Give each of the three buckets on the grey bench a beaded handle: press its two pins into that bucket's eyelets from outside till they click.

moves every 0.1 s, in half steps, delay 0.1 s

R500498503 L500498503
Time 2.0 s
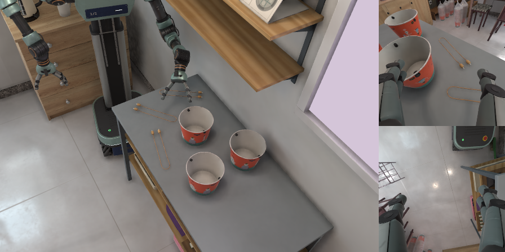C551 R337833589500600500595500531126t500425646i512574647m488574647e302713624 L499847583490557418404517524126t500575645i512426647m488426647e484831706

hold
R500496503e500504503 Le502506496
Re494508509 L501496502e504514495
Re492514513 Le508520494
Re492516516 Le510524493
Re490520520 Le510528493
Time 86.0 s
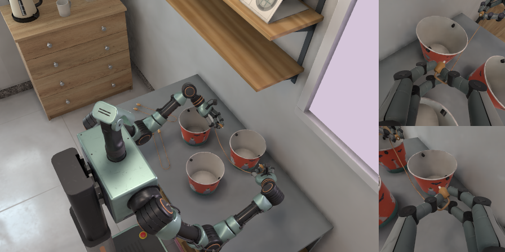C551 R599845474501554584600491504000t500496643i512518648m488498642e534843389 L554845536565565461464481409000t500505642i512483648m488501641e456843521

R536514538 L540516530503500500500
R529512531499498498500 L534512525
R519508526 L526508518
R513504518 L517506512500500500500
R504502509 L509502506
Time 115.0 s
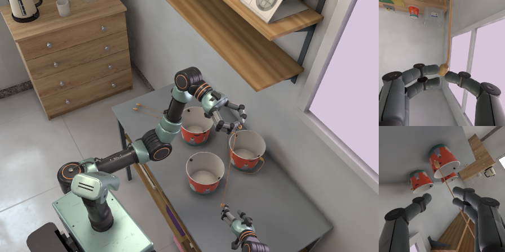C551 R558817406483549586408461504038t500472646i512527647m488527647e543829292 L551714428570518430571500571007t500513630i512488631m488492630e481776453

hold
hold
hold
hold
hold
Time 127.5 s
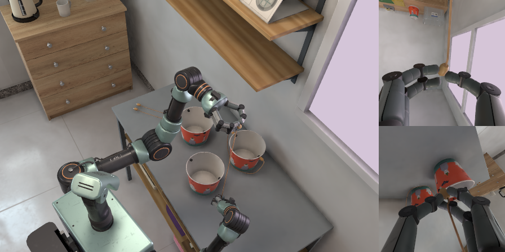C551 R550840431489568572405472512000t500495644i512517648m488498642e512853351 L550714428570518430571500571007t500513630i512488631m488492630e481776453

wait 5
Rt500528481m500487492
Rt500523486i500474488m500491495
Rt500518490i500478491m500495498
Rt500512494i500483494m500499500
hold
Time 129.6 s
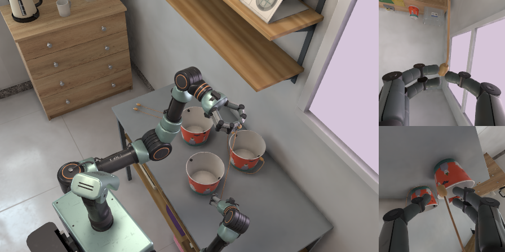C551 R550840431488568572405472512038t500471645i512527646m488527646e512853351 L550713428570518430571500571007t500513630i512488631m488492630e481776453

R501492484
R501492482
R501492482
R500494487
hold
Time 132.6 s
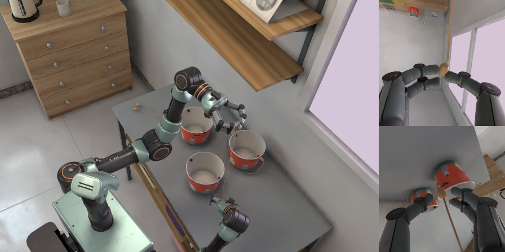C551 R550840430489570571405472512030t500476645i512523646m488523646e512853351 L550713428570518430571500571007t500513630i512488631m488492630e481776453

Rt500505500i500496500
Rt500505500i500496500m500495500
Rt500504500i500496500m500495500
Rt500504500i500496500m500495500
Rt500504500i500496500m500495500
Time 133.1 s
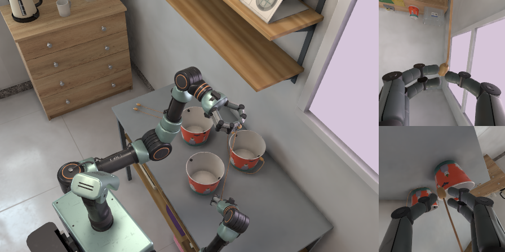C551 R550840430489570571405472512016t500484645i512518646m488517646e512853351 L550713428570518430571500571007t500513630i512488631m488492630e481776453

Rt500504500i500496500m500495500
Ri500496500
Ri500496500
Ri500499500
Rt500506498i500497499m500496499
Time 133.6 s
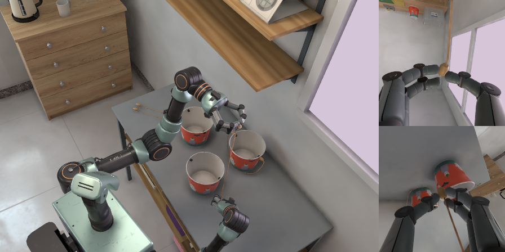C551 R550840430489570571405472512007t500488646i512513647m488511647e512853351 L550714428570518430571500571007t500513630i512488631m488492630e481776453

Rt500505498m500497499
hold
Rt500503499i500497499m500498499
Rt500503499i500497499m500498499
hold
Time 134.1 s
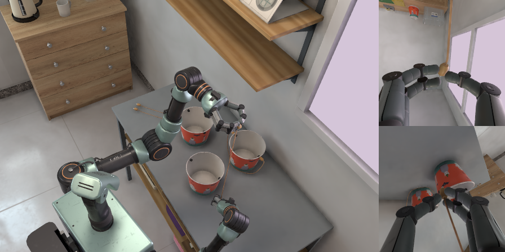C551 R550840430489570571405472512002t500491644i512512646m488508646e512853351 L550714428570518430571500571007t500513630i512488631m488492630e481776453

Rt500503499i500497499m500498499
hold
Rt500500499i500499499m500501500
Rt500489501i500508500m500510501
Rt500478502i500517501m500521502
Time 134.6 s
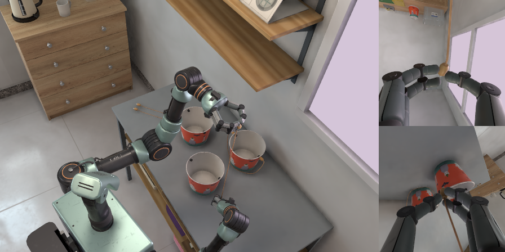C551 R550840430489570571405472512001t500492644i512512646m488508646e512853351 L550714428570518430571500571007t500513630i512488631m488492630e481776453

Rt500476502i500520501m500523501
hold
hold
hold
hold
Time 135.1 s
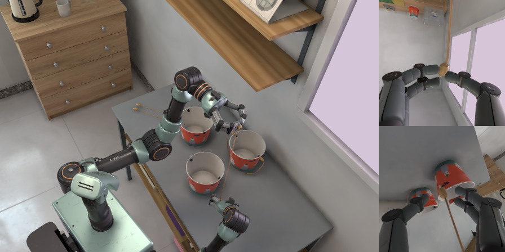C551 R550840430489570571405472512048t500467646i512532647m488532647e512853351 L550714428570518430571500571007t500513630i512488631m488492630e481776453

R494498502t500497500i500503500m500504500
R488498504
R482498503t500495500i500505500m500505500
R480498500
R482498496
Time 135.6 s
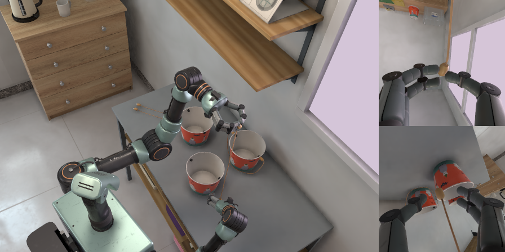C551 R548840431489569571405472512055t500463646i512535647m488536647e509853353 L550714428570518430571500571007t500513630i512488631m488492630e481776453

R487498490
R494498482t500503499i500498499m500498499
R501498474t500507499i500495499m500495499
R507498470t500502500i500499500m500499500
R513498468t500511498i500491499m500491499
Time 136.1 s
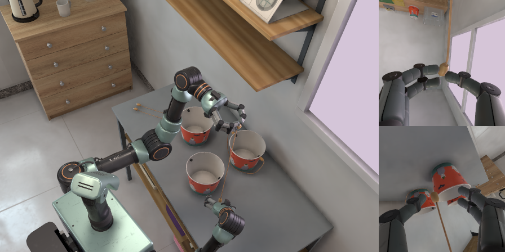C551 R546840428489570571405472512055t500464645i512536646m488536646e508855350 L550713428570518430571500571007t500513630i512488631m488492630e481776453

R515498474t500503500i500497500m500497500
R518498484t500505500i500495500m500496500
R516498491i500496501m500496501
Rt500510498i500492499m500493499
Rt500501500i500498500m500498500
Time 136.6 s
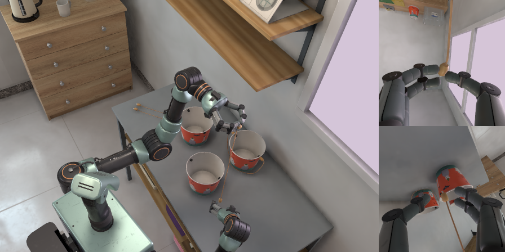C551 R551840422489570571405472512042t500471645i512530646m488530646e517854340 L550714428570518430571500571007t500513630i512488631m488492630e481776453

Rt500507499i500495499m500495499
Rt500496501i500501501m500501501
Rt500497501
hold
R497500500i500501500
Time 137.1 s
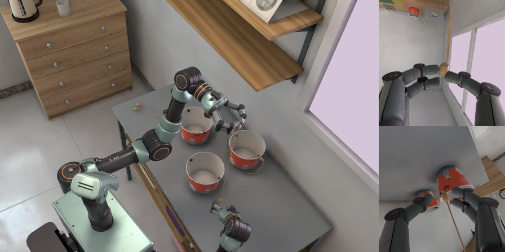C551 R551840422489570571405472512035t500474645i512526646m488526646e517854340 L550713428570518430571500571007t500513630i512488631m488492630e481776453

hold
hold
hold
hold
R499498506
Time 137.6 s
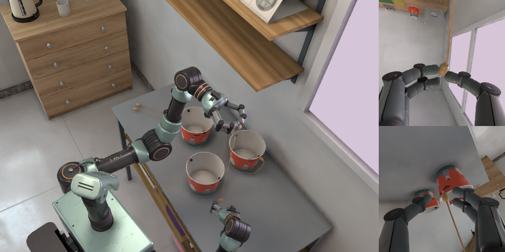C551 R551840422489570571405472512037t500472645i512527647m488527647e517854340 L550713428570518430571500571007t500513630i512488631m488492630e481776453

R497498512503500500500
R496498521
R497498525
R496498528503500500500
R495498526
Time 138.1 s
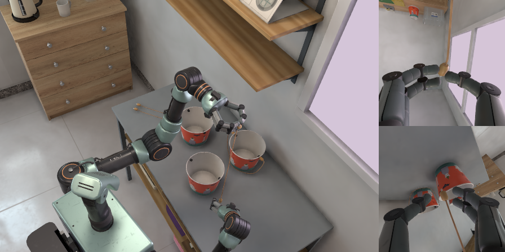C551 R550840426488569572405471512037t500472645i512527647m488527647e514854345 L550713428570518430571500571007t500513630i512488631m488492630e481776453

R496498521
R498498514502500499500
R498498507
hold
hold
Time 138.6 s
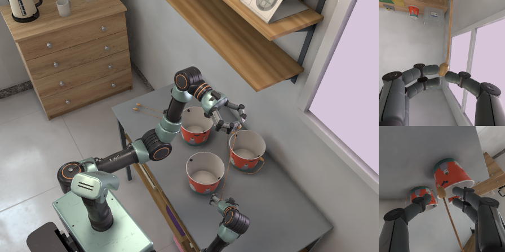C551 R550840431488567573405471511037t500472645i512527647m488527647e511854350 L550714428570518430571500571007t500513630i512488631m488492630e481776453

hold
Rt500504500i500496500m500496500
Rt500505500i500495500m500495500
Rt500505500i500495500m500495500
Rt500505500i500495500m500495500
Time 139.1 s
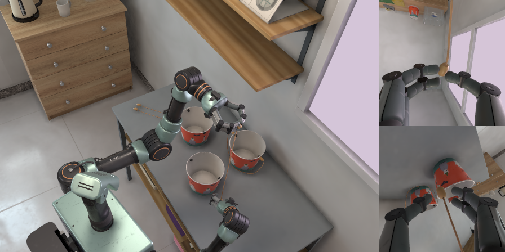C551 R550840431488567573405471511032t500475645i512524647m488524647e511854350 L550714428570518430571500571007t500513630i512488631m488492630e481776453

Rt500505500i500495500m500495500
Rt500505500i500495500m500495500
Rt500505500i500495500m500495500
Rt500505500i500495500m500495500
Rt500505500i500495500m500495500
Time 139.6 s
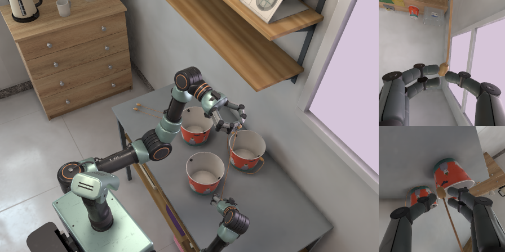C551 R550840431488567573405471511018t500482645i512517647m488518647e511854350 L550713428570518430571500571007t500513630i512488631m488492630e481776453

Rt500505500i500495500m500495500
Rt500501500i500499500m500499500
Rt500503499i500497499m500498499
Rt500506497i500494497m500496498
Rt500508496i500493497m500495498
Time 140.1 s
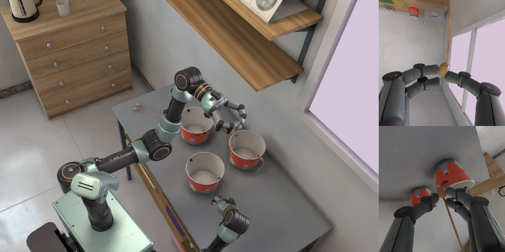C551 R550840431488567573405471511010t500486646i512514647m488513646e511854350 L550714428570518430571500571007t500513630i512488631m488492630e481776453

Rt500507497
Ri500492497m500497499
hold
hold
Rt500507498i500493498
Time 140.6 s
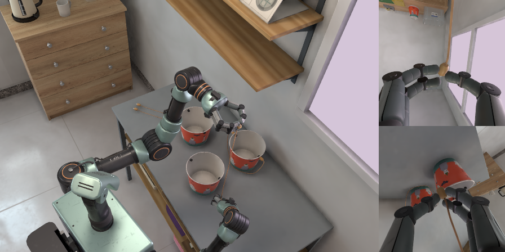C551 R550840431488567573405471511005t500489644i512514646m488507644e511854350 L550713428570518430571500571007t500513630i512488631m488492630e481776453

hold
hold
hold
Ri500491497m500499500
hold
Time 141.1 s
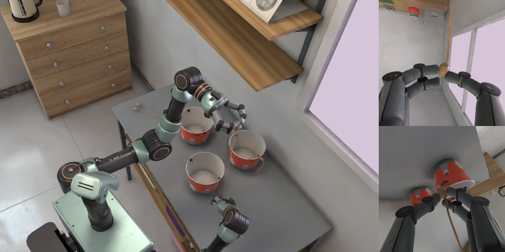C551 R550840431488567573405471511004t500490645i512515647m488507644e511854350 L550713428570518430571500571007t500513630i512488631m488492630e481776453

hold
hold
hold
hold
hold
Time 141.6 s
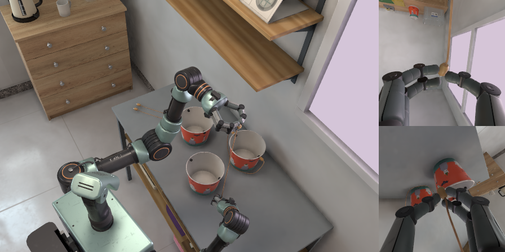C551 R550840431488567573405471511004t500490645i512514647m488507644e511854350 L550713428570518430571500571007t500513630i512488631m488492630e481776453

hold
hold
hold
Rt500516492i500483493m500492496
Rt500526484i500475488m500483491
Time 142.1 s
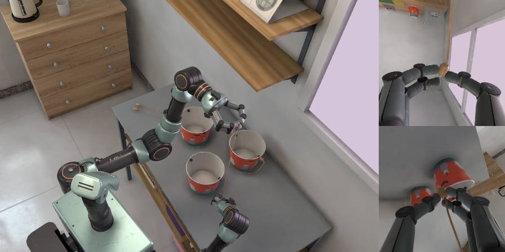C551 R550840431488567573405471511004t500490645i512514647m488506644e511854350 L550713428570518430571500571007t500513630i512488631m488492630e481776453

Rt500530480i500471485m500481489
Ri500470485m500485492
Rm500488494
Rm500489494
hold
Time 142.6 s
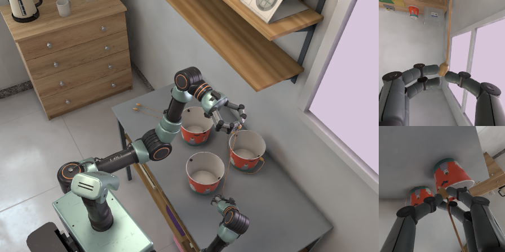C551 R550840431488567573405471511000t500494642i512516648m488498641e511854350 L550714428570518430571500571007t500513630i512488631m488492630e481776453

hold
hold
R510482493502504506500 L487508520497498500500
R525460486504510512500 L477522545
R534432485505518526500 L468540570496496501500
R533410487507526542500t500522487i500472487m500493496 L460554580494492502500
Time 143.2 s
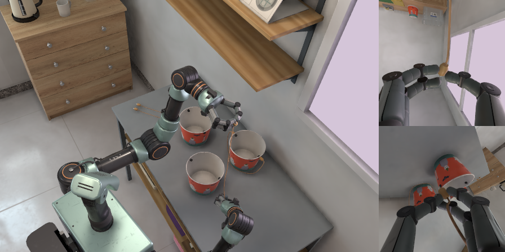C551 R554835429488565575408464516000t500494642i512516648m488498641e517852347 L547717434571516431570501572007t500513630i512488631m488492630e480779456

R528394491506532558500t500517491i500476490m500497499 L457568583495490506500
R520388497505536569500t500513494i500479492m500499500 L458576577496488511500
R511390504502536576500t500517491i500477490m500496498 L459582569497488512500
R502392509500534580500t500520488i500474488m500493496 L460590560498488514500
R497392512498530580500t500524485i500471486m500490494 L464596552498486517500
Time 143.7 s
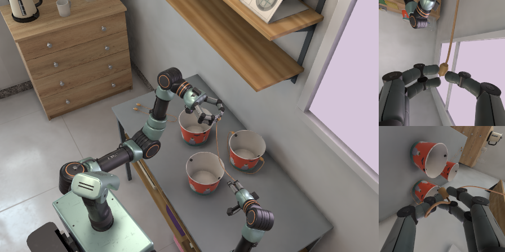C551 R560806429477551583454419537000t500494643i512516648m488499641e540840344 L537738456576520439561510579007t500514630i512488631m488492630e469796469

R492394516496526581500t500526483i500468484m500488493 L468600547499484518500
R487394520493524580500t500527482i500467483m500488493 L469602539500484520500
R481392522490520583500m500488493 L471606532500484523500
R475392524489516581500 L474606525501484524500
R471396527486512578500 L474608519501482524500
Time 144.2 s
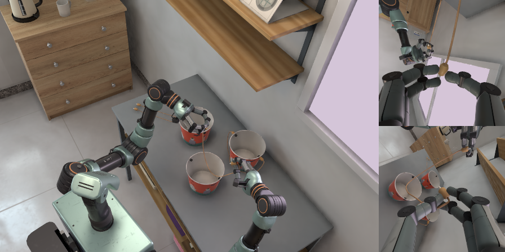C551 R557776434463534587531416546000t500495643i512516648m488497641e549826353 L529767468580534451545521587007t500514630i512488631m488492630e454816473

R466398531483508573500 L478610514501482524500
R458396534480504570500 L479614508501482524500
R451402537480502563500 L480614503501482524500
R443410538479500556500 L483610498501482524500
R436414541482500549500 L486612488501482524500
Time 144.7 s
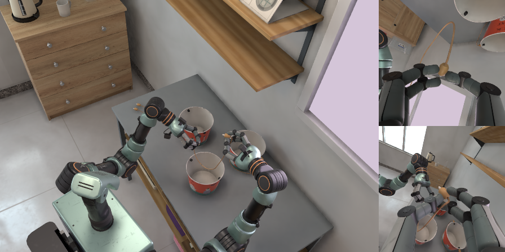C551 R546748444450520584574461554000t500495643i512516648m488497640e549809370 L524799471578552465523528593007t500514630i512488631m488492630e443833468

R431418545481498542500 L490614480500482523500
R425426544481496532500 L497610470498484521500
R426438541483498523500 L502598463499488518500
R434452535488498517500t500525484i500468485m500490495 L505576461498492514500
R451468525493498508500t500520488i500473488m500494497 L507548467500494510500i500503498
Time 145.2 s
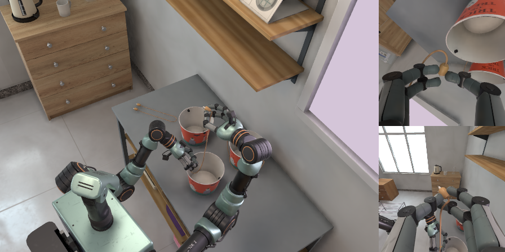C551 R526729457441517579580497560000t500495643i512516648m488497640e540793387 L523829465571566475504532595007t500514630i512488631m488492630e441848447

R474482512497500502500t500514493i500477491m500498500 L504524479t500499500i500501500
R493494500t500510495i500480492m500501501 L501506492t500501500i500499500m500499500
Rt500511495 Lt500503500i500498500m500497500
Lt500504500i500496500m500496500
Lt500507500i500492500m500491501
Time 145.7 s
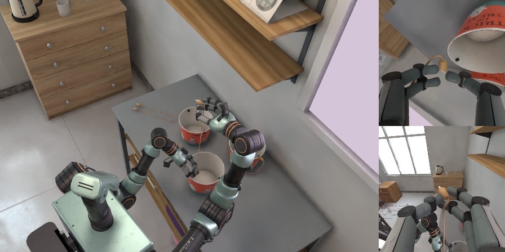C551 R522726459441518579580500560000t500494644i512517648m488499642e535789391 L524834461569568476501532595010t500515630i512487631m488490630e443851437

Lt500513501i500487500m500484501
R498498497
hold
Lt500503500
Lt500501499m500498500
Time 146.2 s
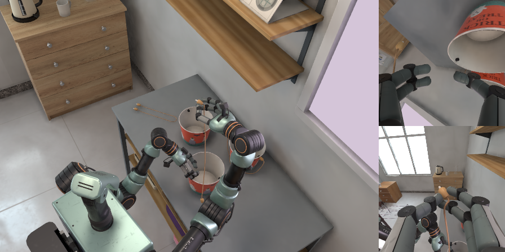C551 R521726459441518579580500560000t500494644i512517648m488499642e535789391 L524834461569568476501532595037t500528631i512474631m488474631e443851437

Lt500500499
hold
hold
L497498500
R498494497 L490494503499500496500
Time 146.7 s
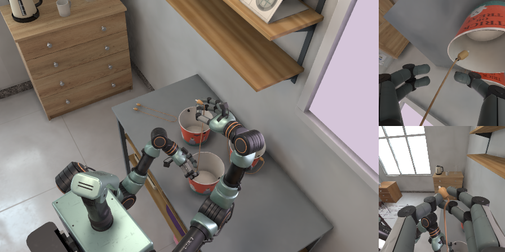C551 R521726459441518579580500560000t500494644i512517648m488499642e535789391 L524834461569568476501532595039t500529630i512473631m488473631e443851437

R498488497 L479486508496500491500
R497482500 L466478515495500486500
R497478500 L456474521494500482500
R498478497 L451472522493500478500
R498478497 L453470521493500478500
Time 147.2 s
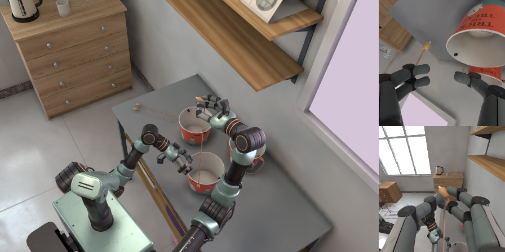C551 R521722459441518578580500560000t500494644i512517648m488499642e536786391 L516829466576559474505535593039t500529630i512473631m488473631e429852448

R499482498 L461476515494500482500
R499486496 L476484508496500488500
L490490503
hold
R502498496 L500498497
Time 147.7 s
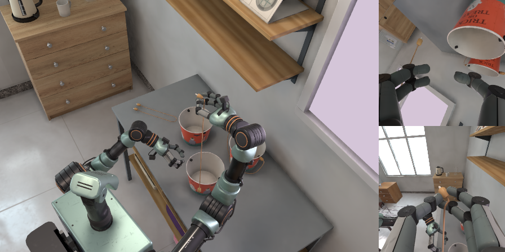C551 R521719460441518579580500560000t500494644i512517648m488499642e537782391 L509824469583549472509538592039t500529630i512473631m488473631e405847461

hold
hold
hold
hold
hold
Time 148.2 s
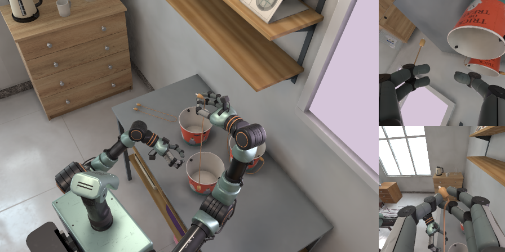C551 R521719460441518579580500560000t500494644i512517648m488499642e537782391 L509824469583549472509538592039t500529630i512473631m488473631e405847461

hold
hold
hold
hold
hold
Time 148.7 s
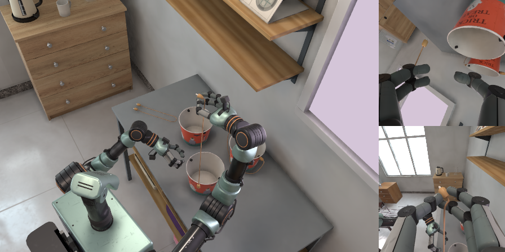C551 R521719460441518579580500560000t500494644i512517648m488499642e537782391 L509824469583549472509538592039t500529630i512473631m488473631e405847461

hold
hold
hold
hold
hold
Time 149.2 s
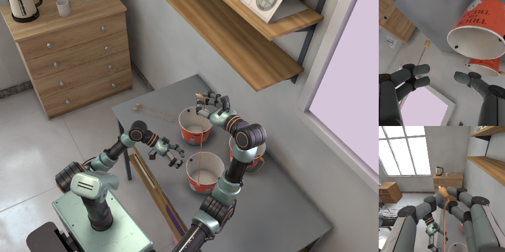C551 R521719460441518579580500560000t500494644i512517648m488499642e537782391 L509824469583549472509538592039t500529630i512473631m488473631e405847461

Lt500501502i500498502m500498502
Lt500511510i500488510m500488510
Lt500528517i500471516m500471516
Lt500536514i500464514m500465514
Lt500532506i500470506m500470506
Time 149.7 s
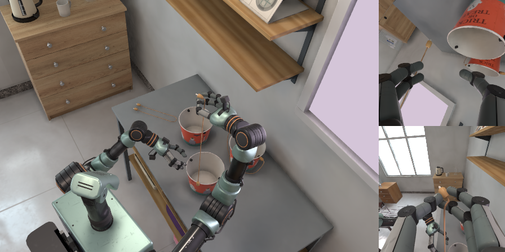C551 R521719460441518579580500560000t500494644i512517648m488499642e537782391 L509824469583549472509538592076t500547644i512454645m488453644e405847461

Lt500521499m500484501
Lt500511498i500490499m500489499
hold
hold
hold
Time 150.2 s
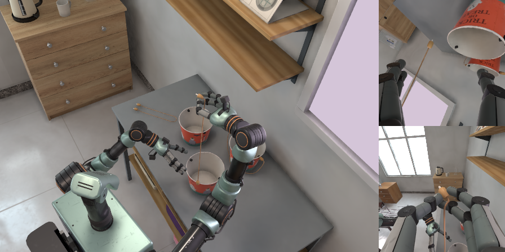C551 R521719460441518579580500560000t500494644i512517648m488499642e537782391 L509824469583549472509538592126t500575645i512427647m488426647e405847461

hold
hold
hold
hold
hold
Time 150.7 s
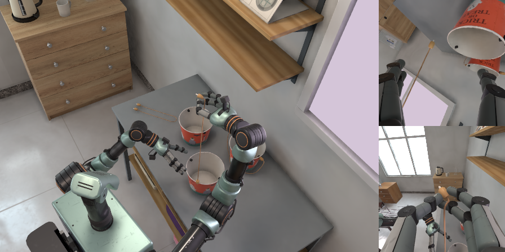C551 R521719460441518579580500560000t500494644i512517648m488499642e537782391 L509824469583549472509538592126t500575645i512426647m488426647e405847461

hold
hold
hold
hold
hold
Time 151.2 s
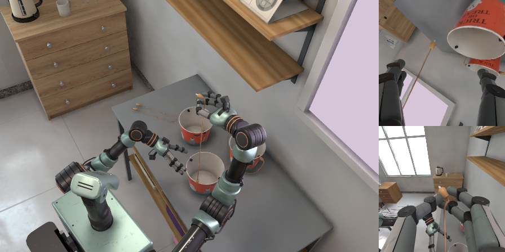C551 R521719460441518579580500560000t500494644i512517648m488499642e537782391 L509824469583549472509538592126t500575645i512426647m488426647e405847461

hold
hold
hold
hold
hold
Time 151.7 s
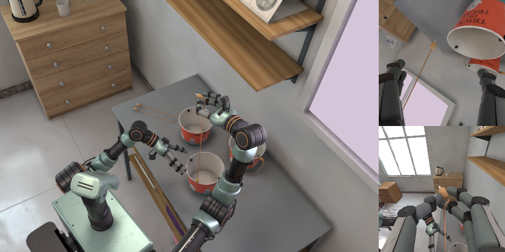C551 R521719460441518579580500560000t500494644i512517648m488499642e537782391 L509824469583549472509538592126t500575645i512426647m488426647e405847461

hold
hold
hold
hold
hold
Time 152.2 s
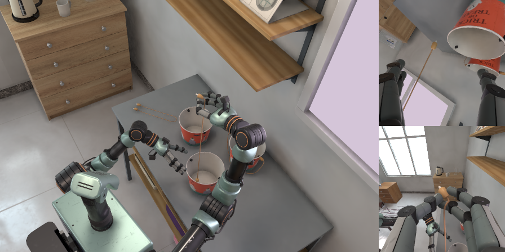C551 R521719460441518579580500560000t500494644i512517648m488499642e537782391 L509824469583549472509538592126t500575645i512426647m488426647e405847461

hold
hold
hold
hold
hold
